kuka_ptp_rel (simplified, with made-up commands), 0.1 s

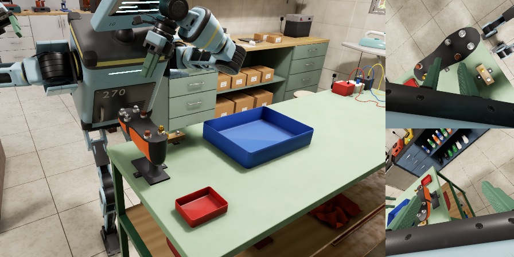R joints 150 114 -28 137 -53 99 59, 202 -403 1182, 86 8 -51, -16 -90 -40, 110. L joints 129 13 -56 99 -73 99 -45, 411 -32 1100, -6 -41 -91, -67 69 -27, 30. Torso joints 323. Base. Camera 1220 -382 1354, -75 49 -45, 53 85 4

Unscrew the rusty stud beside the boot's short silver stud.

R: PTP_REL {A1 -0.09, A2 -0.11, A3 0.17, A4 -0.08, A5 0.00, A6 0.07, A7 0.07}
L: PTP_REL {A1 1.07, A2 -0.95, A3 -2.54, A4 -0.48, A5 0.06, A6 0.37, A7 -2.66}
